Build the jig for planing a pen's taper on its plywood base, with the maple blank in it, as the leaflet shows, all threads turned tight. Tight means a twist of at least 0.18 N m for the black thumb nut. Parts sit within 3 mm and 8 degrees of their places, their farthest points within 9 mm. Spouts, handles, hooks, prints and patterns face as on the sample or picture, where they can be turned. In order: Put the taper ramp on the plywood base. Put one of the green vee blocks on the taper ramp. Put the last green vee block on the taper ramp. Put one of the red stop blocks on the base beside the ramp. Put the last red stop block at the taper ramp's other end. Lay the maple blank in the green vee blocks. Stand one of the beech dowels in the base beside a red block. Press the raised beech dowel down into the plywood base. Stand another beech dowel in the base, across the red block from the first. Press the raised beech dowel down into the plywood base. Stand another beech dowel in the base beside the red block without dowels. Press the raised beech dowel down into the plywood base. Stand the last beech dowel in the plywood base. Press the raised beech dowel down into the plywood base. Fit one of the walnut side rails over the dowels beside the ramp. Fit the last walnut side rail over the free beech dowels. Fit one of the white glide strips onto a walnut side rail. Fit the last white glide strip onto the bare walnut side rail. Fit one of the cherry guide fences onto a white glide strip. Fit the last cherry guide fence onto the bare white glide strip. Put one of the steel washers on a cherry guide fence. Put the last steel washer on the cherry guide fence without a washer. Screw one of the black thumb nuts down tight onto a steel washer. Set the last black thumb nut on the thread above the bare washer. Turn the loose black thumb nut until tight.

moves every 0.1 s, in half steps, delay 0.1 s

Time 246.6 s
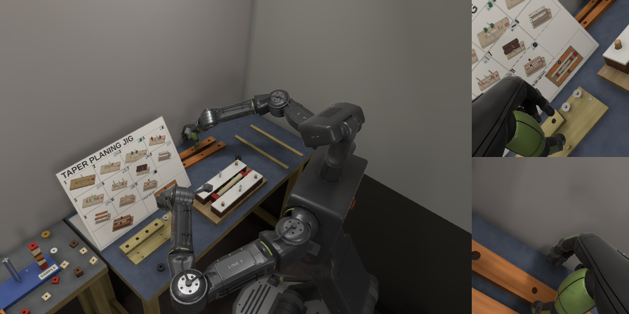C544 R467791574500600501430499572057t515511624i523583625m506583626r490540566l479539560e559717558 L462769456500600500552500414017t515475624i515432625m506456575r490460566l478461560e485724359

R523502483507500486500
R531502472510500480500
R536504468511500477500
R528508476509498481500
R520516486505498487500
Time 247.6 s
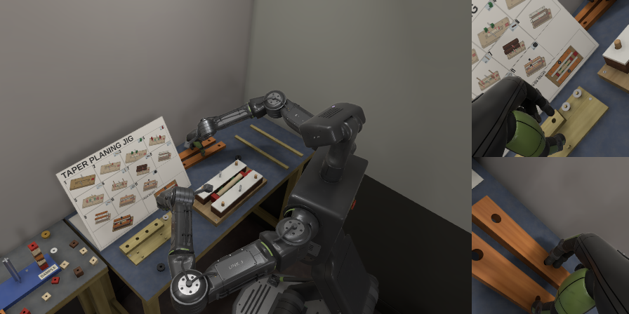C544 R475795568519597512430505572055t515511624i522578625m506583626r490540566l479539560e554716554 L462769456500600500552500414017t515475624i515432625m506456575r490460566l478461560e485724359

R498476510498500501500i502507501
R495468509496500506500e506482504
R489472510493500514500i500501500
R483482517491502519500i500499500
R481494520489502523500
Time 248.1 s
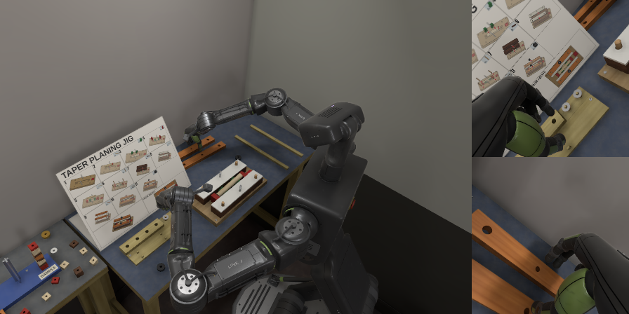C544 R471790571511599507430503572058t515511624i524584626m506583626r490540566l479539560e556714556 L462769456500600500552500414017t515475624i515432625m506456575r490460566l478461560e485724359

R482498517490500520500
R489498514493500514500
R495498504497500508500
R500498500
hold
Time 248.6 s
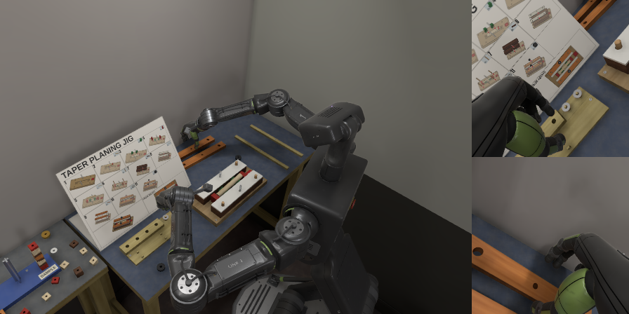C544 R467790574500600501430499572058t515511624i524583626m506583626r490540566l479539560e558717558 L462769456500600500552500414017t515475624i515432625m506456575r490460566l478461560e485724359

hold
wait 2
R504518498t500505500i500495500m500495500
R505538497
R504542498t500505500m500495500
R503536501t500504500i500494500m500494500
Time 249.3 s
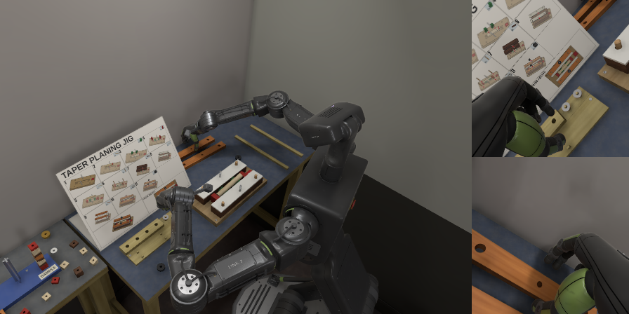C544 R467794574500600501430499572051t515514624i524580626m506580626r490540566l479539560e558719557 L462769456500600500552500414017t515475624i515432625m506456575r490460566l478461560e485724359

R502520499t500504500i500494500m500494500
R504506498t500504500i500494500m500494500
Rt500504500i500494500m500494500
Rt500504500i500494500m500494500
Rt500504500i500494500m500494500
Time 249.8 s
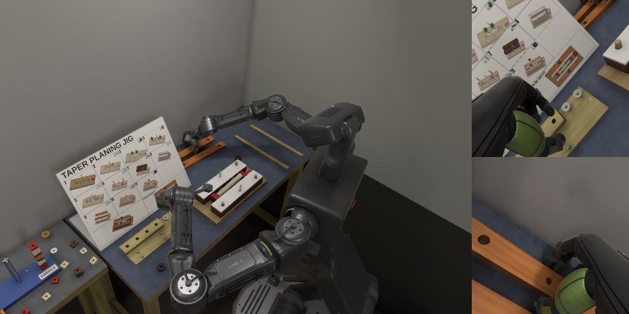C544 R467800574500600501430499572037t515519624i524572626m506571626r490540566l479539560e557722557 L462769456500600500552500414017t515475624i515432625m506456575r490460566l478461560e485724359

Rt500501500i500493500m500497500
Rt500506499i499496499m500497499
Rt501519495i498492497m500492496r500500498l500500498
Rt503531491i498488495m499487494r500500497
Rt503532489i498485495m499486494l501500497
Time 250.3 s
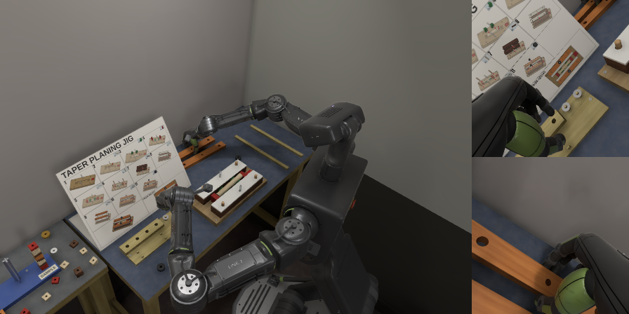C544 R467800574500600501430499572031t515521624i524567625m506567625r490540565l479539559e557722557 L462769456500600500552500414017t515475624i515432625m506456575r490460566l478461560e485724359

R504494498t503532490i498484495m499485494r500500497l501501497
R505480497t503531490r500500497e501486502
R514464496l501500498e507470506
R529448486r500500497l500500498e525458517
R547438478500498500500
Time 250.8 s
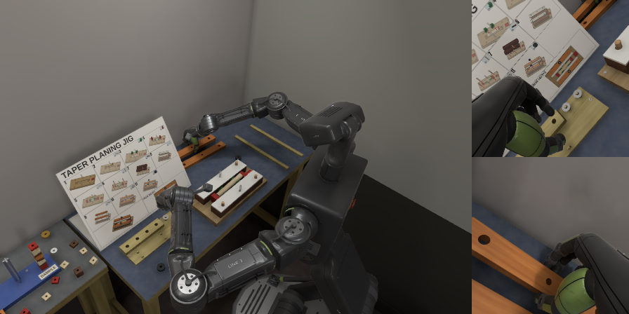C544 R468796573500600502430499572030t515522624i524567625m506567625r490540561l479540555e558719558 L462769456500600500552500414017t515475624i515432625m506456575r490460566l478461560e485723359

R558426473r500500497l500500498
R563424469500498500500
R565426463r500501498l500501498
R566434458499496498500e554458517
R567456445e545468512
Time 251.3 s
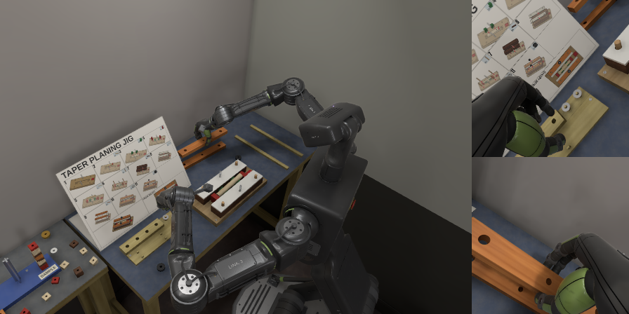C544 R485776564499600502429498570030t515522624i524567625m506567625r491541558l479540552e577703566 L462769456500600500552500414017t515475624i515432625m506456575r490460566l478461560e485724359

R566478429499496498500r499501499l500501499e535480508
R557490418499496498500e517486503
R546496410499496498500e496488495
R531498402500496500500r500502499e474490488
R518498401500496500500e457488478
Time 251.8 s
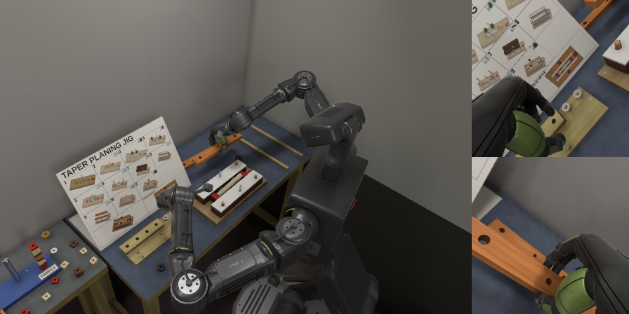C544 R500771543499600502426498568030t515522624i524567625m506567625r490542556l478541551e579699566 L462769456500600500552500414017t515475624i515432625m506456575r490460566l478461560e485724360

R510498403499496498500e447488472
R505500412e446488470
R505504436498498501500
R503508459498498501500
R503506483
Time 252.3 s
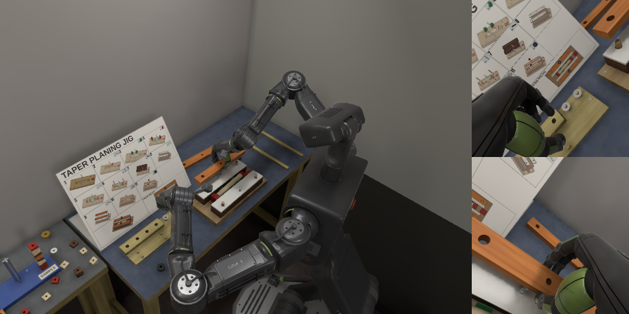C544 R501772520499600501425498566030t515522624i524567625m506567625r490543556l478541551e567697559 L462769456500600500552500414017t515475624i515432625m506456575r490460566l478461560e485724360

hold
R503498501
hold
hold
R503500501499498498500t502531489
R503504501
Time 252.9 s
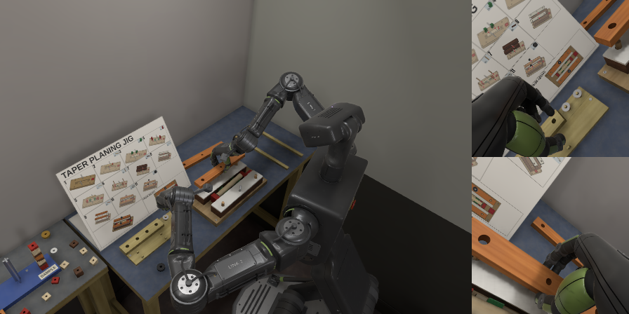C544 R501773519499600501424499565030t515522624i524567625m506567625r490543556l478541551e567697559 L462769456500600500552500414017t515475624i515432625m506456575r490460566l478461560e485724360

R503508501501498497500
R502508499
R502508499
R503508501
R503508501
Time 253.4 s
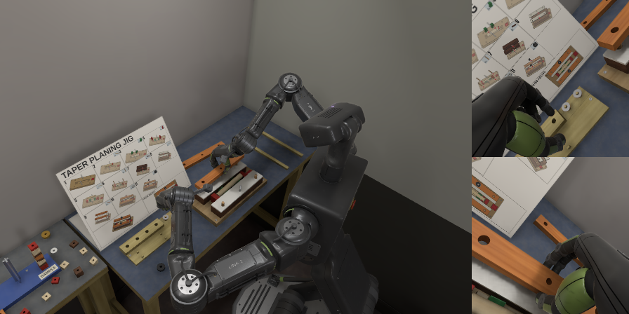C544 R501776519501600501423500564030t515523624i524567625m506567625r490543556l478541551e565699559 L462769456500600500552500414017t515475624i515432625m506456575r490460566l478461560e485724360

R504508503
R504508503
R503508501
R503508501
R503508501
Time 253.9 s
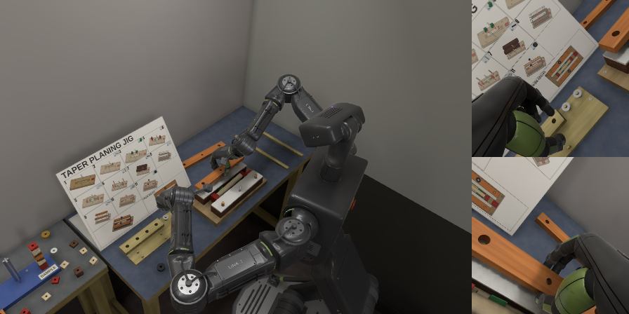C544 R501778519501600501423500564030t515523624i524567625m506567625r490543556l478541551e565701559 L462769456500600500552500414017t515475624i515432625m506456575r490460566l478461560e485724359

R503510501
R503510501
R503496501
hold
hold
